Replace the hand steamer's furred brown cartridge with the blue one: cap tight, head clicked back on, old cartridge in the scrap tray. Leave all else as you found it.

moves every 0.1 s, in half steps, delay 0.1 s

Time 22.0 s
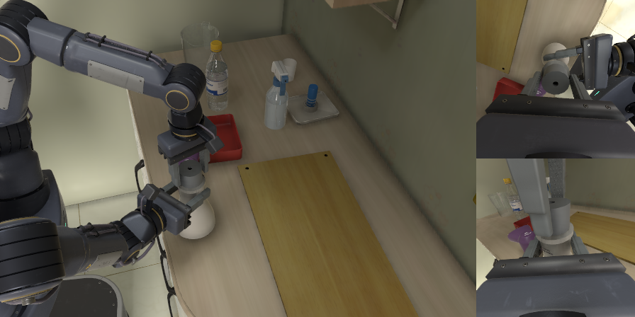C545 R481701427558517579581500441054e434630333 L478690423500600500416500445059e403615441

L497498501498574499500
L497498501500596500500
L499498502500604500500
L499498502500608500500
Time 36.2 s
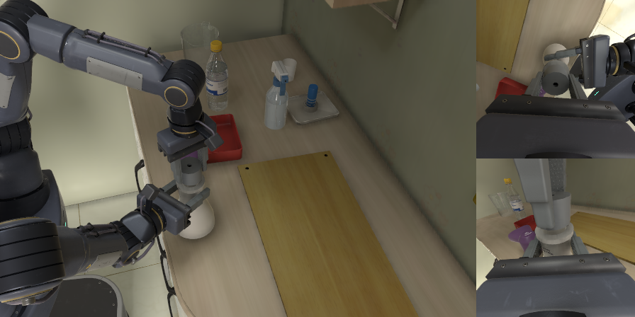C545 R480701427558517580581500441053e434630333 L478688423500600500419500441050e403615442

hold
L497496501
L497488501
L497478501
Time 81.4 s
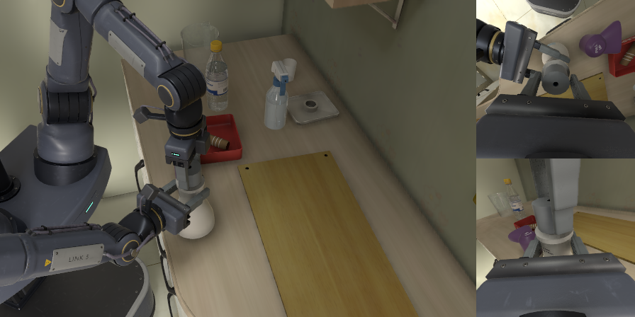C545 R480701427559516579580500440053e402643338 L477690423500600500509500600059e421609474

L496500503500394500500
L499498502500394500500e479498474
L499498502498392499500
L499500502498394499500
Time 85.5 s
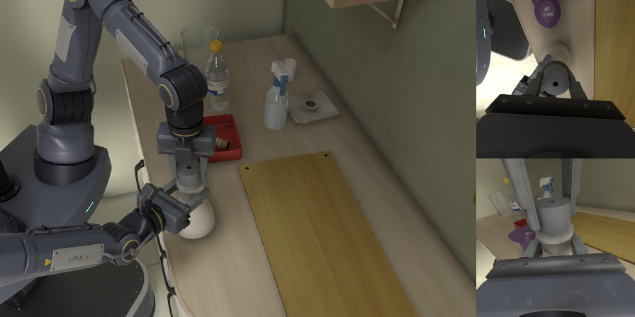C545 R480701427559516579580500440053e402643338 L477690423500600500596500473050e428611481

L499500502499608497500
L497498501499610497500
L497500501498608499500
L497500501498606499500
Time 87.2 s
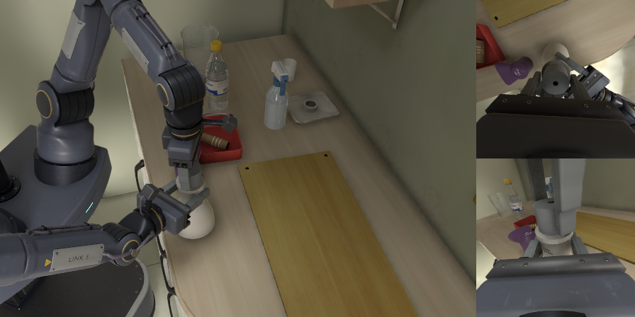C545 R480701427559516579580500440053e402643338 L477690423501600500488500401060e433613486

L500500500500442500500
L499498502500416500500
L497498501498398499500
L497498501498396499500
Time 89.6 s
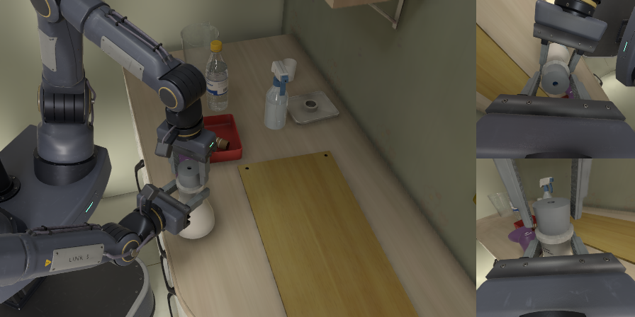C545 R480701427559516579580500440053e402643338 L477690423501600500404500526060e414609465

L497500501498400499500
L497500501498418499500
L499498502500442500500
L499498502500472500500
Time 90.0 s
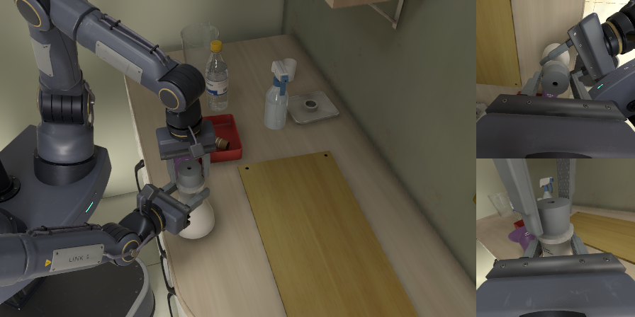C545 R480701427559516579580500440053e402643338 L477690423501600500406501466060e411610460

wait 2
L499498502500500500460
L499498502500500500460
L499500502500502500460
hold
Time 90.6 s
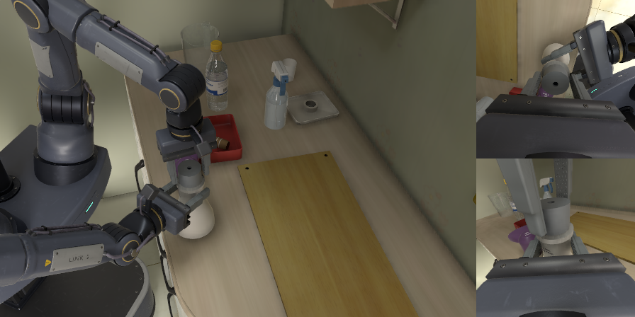C545 R480701427559516579580500440053e402643338 L477690423501600500407501463060e411610460

L497498501500500500460
L497498501500500500490
L497498501500508500490
L497498501500532500490
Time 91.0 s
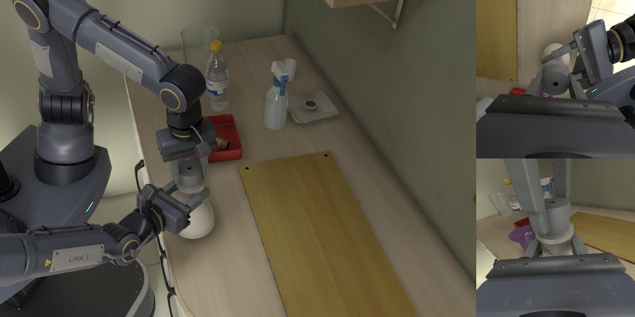C545 R480701427559516579580500440053e402643338 L477690423501600500407501464049e411610460

L497498501500560500500
L499498502500584500500
L499498502500600500500
L499500502500608500500
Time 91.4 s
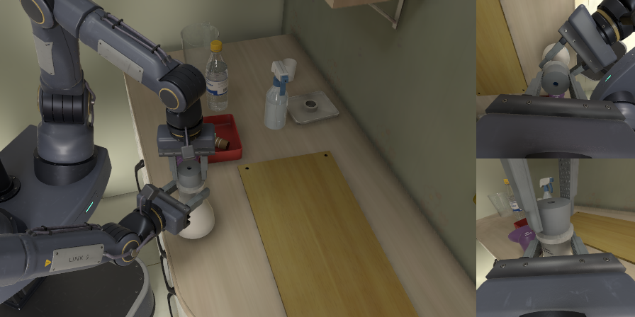C545 R480701427559516579580500440053e402643338 L477690423500600500401500512049e415609466

L499500502501610498500
L499500502501610498500
L499500502501608498500
L499500502501608498500
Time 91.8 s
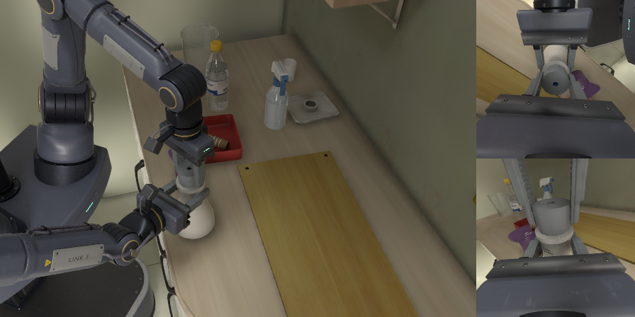C545 R480701427559516579580500440053e402643338 L477691423500600499442501581049e419609472

L499500502501608498500
L499500502501608498500
L499500502501608498500e511502510
L499500502501608498500
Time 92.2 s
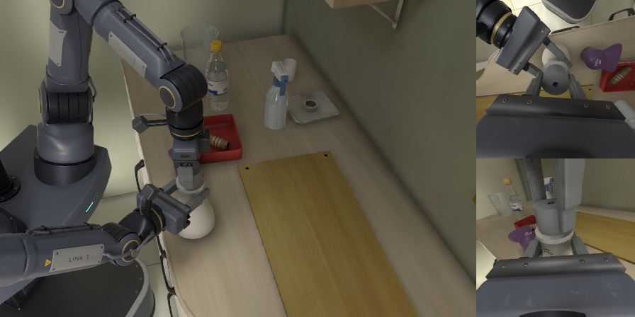C545 R480701427559516579580500440053e402643338 L477691423500600500519501598049e423610475

L499500502501608498500
L499500502501608498500
L499500502499608497500
L499500502499608497500
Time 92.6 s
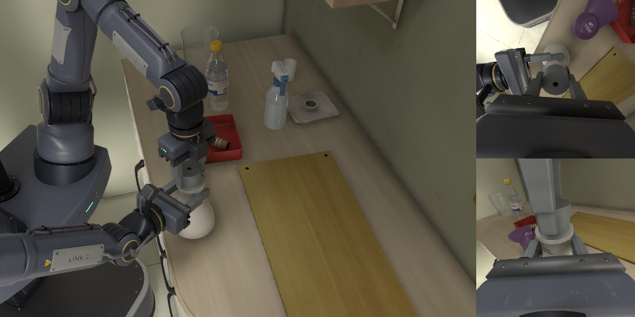C545 R480701427559516579580500440053e402642338 L477691423499600500584501554049e426610479

L498500499499608497500
L498500499499612497500
L497500501499608497500
L497500501499608497500
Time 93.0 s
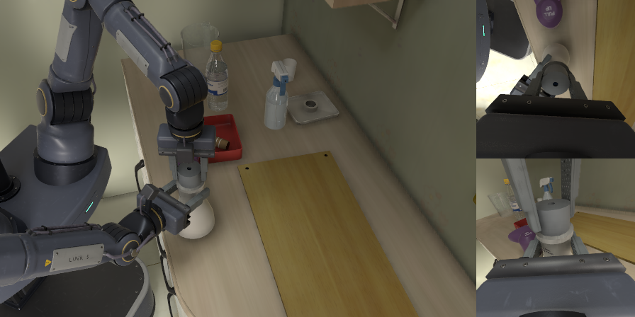C545 R480701427559516579580500440053e402643338 L477691423500600500597501476049e429611482

L497500501499608497500
L498500499498612499500
L498500499498610499500
L497500501498610499500
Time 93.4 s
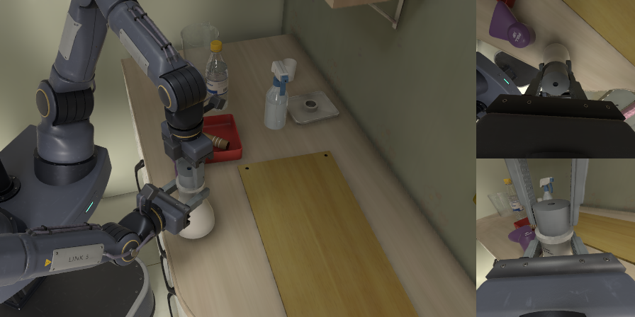C545 R480701427559516579580500440053e402642338 L477691423500600501549500413049e432613484

L497500501498600499500e507504508
L497500501498582499500
L497500501498560499500
L497498501500532500500
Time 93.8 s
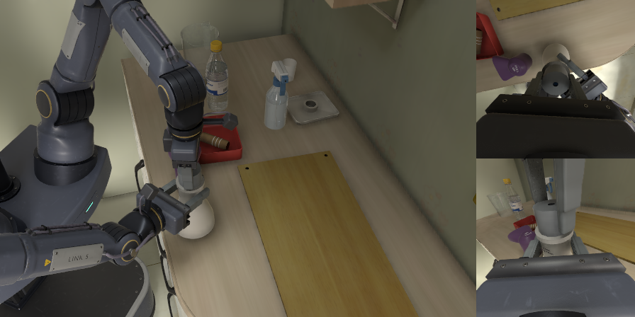C545 R480701427559516579580500440053e402642338 L477691423500600500486500401049e434614486

hold
L497498501
hold
L497498501500506500517
hold
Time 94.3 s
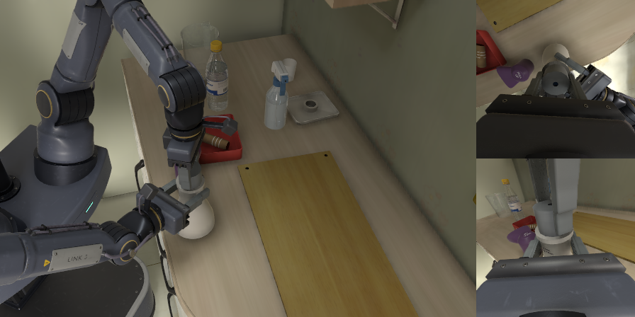C545 R480701427560516578579500439053e402642338 L477691423501600500479500402049e434614486

hold
hold
hold
hold
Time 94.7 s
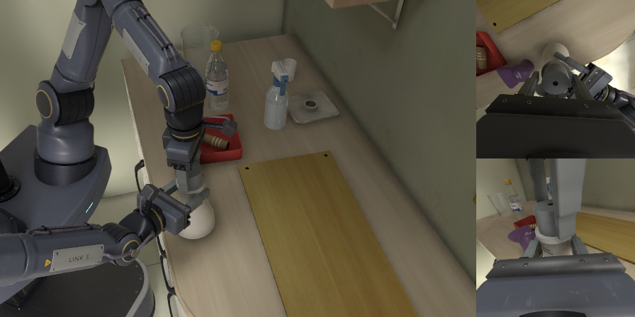C545 R480701427559516579580500440053e402643338 L477691423500600500477501403066e434614486

L499496502
L499484502
L498468504498498499524
L496452507498490499500
L496446518500476500500
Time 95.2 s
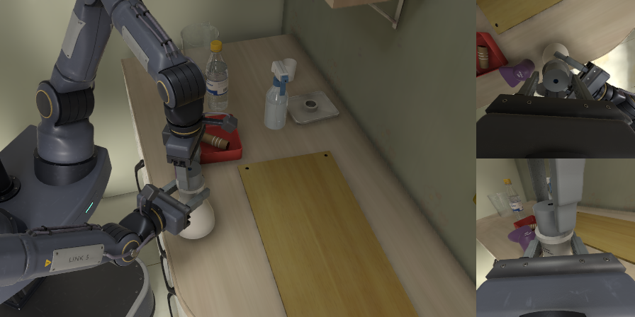C545 R480701427559516579580500440053e402643338 L477686424501600500478500402066e432613487

L492454534500454500500
L490474547500436500500
L489494559499424502500
L489510564499418502500
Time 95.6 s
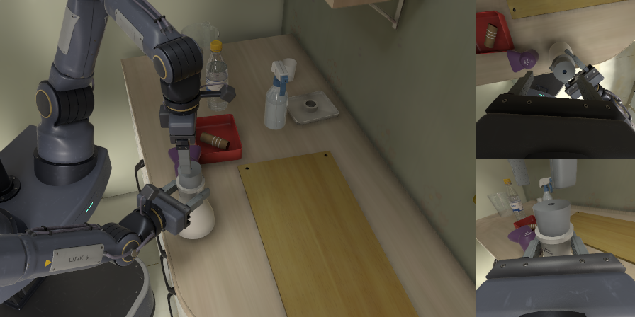C545 R480701427559516579580500440053e402642338 L476679431501600500516500401090e426610493

L489522564500414500500
L489530559500416500500
L489538555500416500500
L490544547500418500500
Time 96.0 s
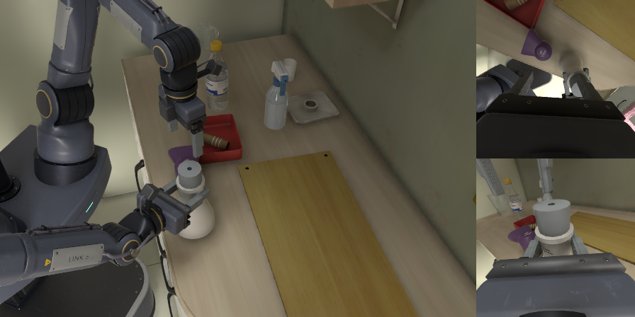C545 R480701427559516579580500440053e402642338 L473684444501600500572499430090e419609501

L492550538500418500500
L493554532500418500500
L495556524500420500500
L496552516500430500500
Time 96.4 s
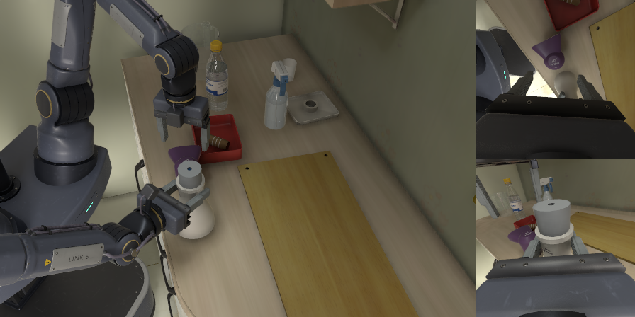C545 R480701427559516579580500440053e402642338 L472696452501600500599499485090e418609502

L496538507500450500500
L498522504500470500500
L497508501500488500500
hold
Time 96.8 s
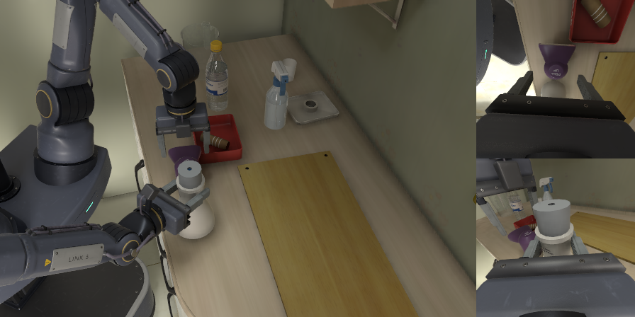C545 R480701427559516579580500440053e402642338 L472703454500600500598500517090e419609501

hold
L500506500500500500492
L501514498
L499528497
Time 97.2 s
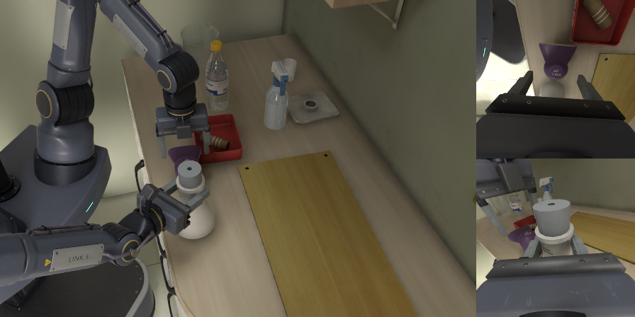C545 R480701427559516579580500440053e402642338 L472704453500600500598500518090e420609500

L499538497
L498548499500502500500
L498550499
L497550501
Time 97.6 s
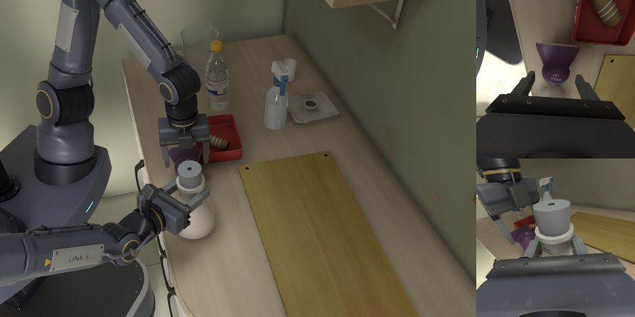C545 R480701427559516579580500440053e402642338 L472713453500600500599500517082e425610496

L500544500
L499532502
L497518501
L498506499
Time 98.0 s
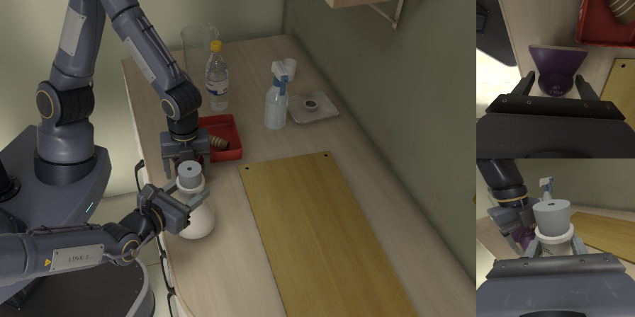C545 R480701427559516579580500440053e402642338 L472722453500600500599500517082e429612493

hold
hold
L499498502500500500460
L499500502500500500460
L497500501500500500460
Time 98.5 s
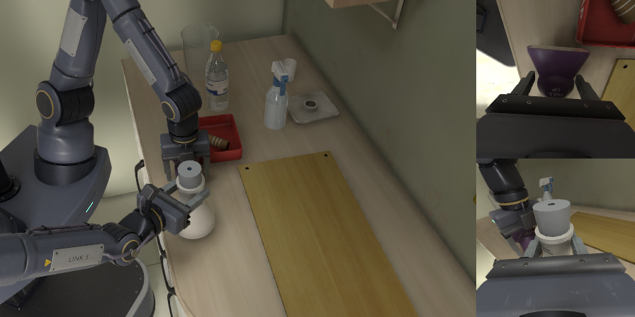C545 R480701427559516579580500440053e402642338 L472722453500600500599500517082e429612493

hold
L497498501500500500460
L499498502500500500460
L499496502498500499490
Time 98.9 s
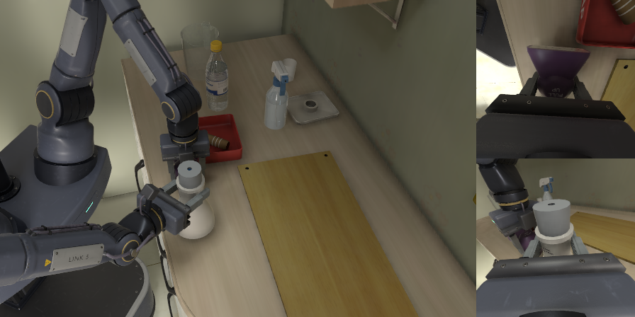C545 R480701427559516579580500440053e402642338 L472722453500600500599500517061e429612493

L500488500498500499490
L498478499500500500490
L497464501
L497454501
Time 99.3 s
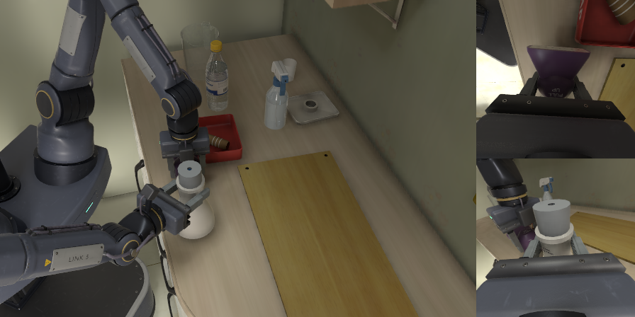C545 R480701427559516579580500440053e402642338 L472718453500600500599500517061e427611495

L499458502
L499470502
L500484500
hold
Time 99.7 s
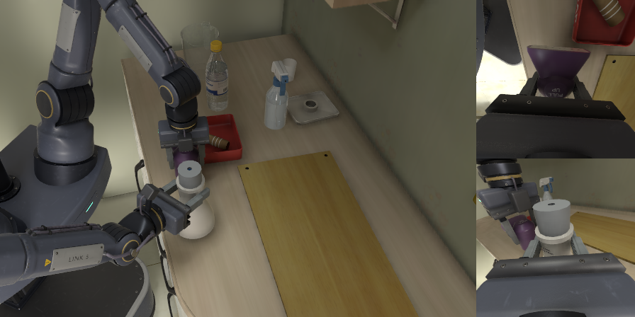C545 R480701427559516579580500440053e402642338 L472712453500600500599500517061e423610498

hold
hold
hold
L497486501500490500500
L498470499500476500500
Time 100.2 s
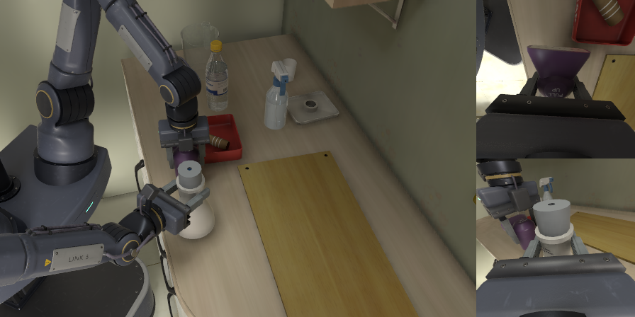C545 R480701427559516579580500440053e402642338 L472711453500600500598500520061e423610498

L499448497500458500500
L499430493500444500500
L500416487500432500500
L501414480500426500500
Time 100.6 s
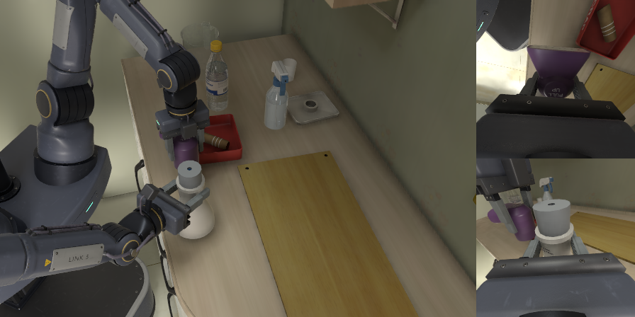C545 R480701427559516579580500440053e402643338 L472697451500600500583500556061e418609500

L503412470500422500500
L505418462500424500500
L507424454499424502500
L510432445499424502500e510498453
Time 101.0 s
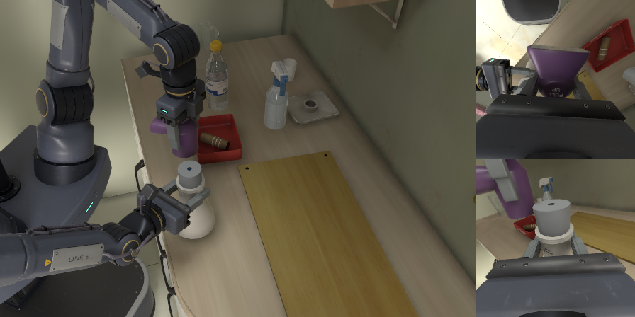C545 R480701427559516579580500440053e402643338 L474679443500600500539500592061e418608497

L511446434500424500500
L510462427500426500500
L511482434500434500500
L509500446498446499500
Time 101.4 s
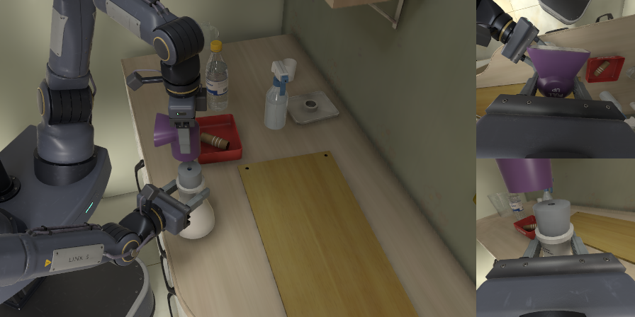C545 R480701427559516579580500440053e402643338 L477671428500600500487500599061e422609484

L504510464498464499500
L502512483500480500500
L500506496500492500500
hold
